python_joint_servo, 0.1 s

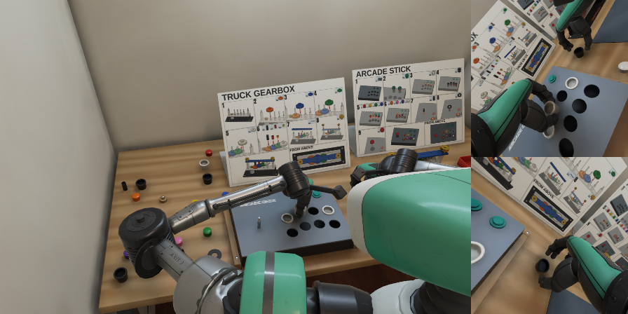R joints 101 33 -106 93 -118 51 -124, 593 -54 42, 0 0 -100, 95 30 0, 47, tips 15 16 124, 24 78 125, 6 78 125, -10 40 66, -22 39 60. L joints 73 56 -71 122 49 -73 53, 489 128 68, -1 0 -100, -97 23 1, 23, tips 15 -27 124, 24 -64 125, 6 -66 125, -10 -43 56, -22 -42 51. Torso joints 239. Base. Camera -183 212 789, 77 11 -63, 12 -99 -2
right.servo_j([1.770, 0.578, -1.853, 1.617, -2.059, 0.884, -2.167])
right.gripper.move(0.047)
right.move_thumb(0.015, 0.016, 0.124)
right.move_index(0.024, 0.078, 0.125)
right.move_middle(0.006, 0.078, 0.125)
right.move_ring(-0.010, 0.040, 0.066)
right.move_little(-0.022, 0.039, 0.060)
left.servo_j([1.272, 0.970, -1.238, 2.135, 0.854, -1.277, 0.933])
left.gripper.move(0.023)
left.move_thumb(0.015, -0.027, 0.124)
left.move_index(0.024, -0.064, 0.125)
left.move_middle(0.006, -0.066, 0.125)
left.move_ring(-0.010, -0.043, 0.056)
left.move_little(-0.022, -0.042, 0.051)
torso.move(0.239)
base.move(0.000, 0.000, 0.000)

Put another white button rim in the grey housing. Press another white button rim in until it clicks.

right.move_middle(0.006, 0.079, 0.125)
right.move_little(-0.021, 0.039, 0.060)
left.servo_j([1.268, 0.968, -1.241, 2.133, 0.848, -1.274, 0.935])
left.gripper.move(0.008)
left.move_thumb(0.015, -0.035, 0.122)
left.move_index(0.023, -0.060, 0.124)
left.move_middle(0.006, -0.061, 0.123)
left.move_ring(-0.010, -0.043, 0.055)
left.move_little(-0.021, -0.042, 0.051)
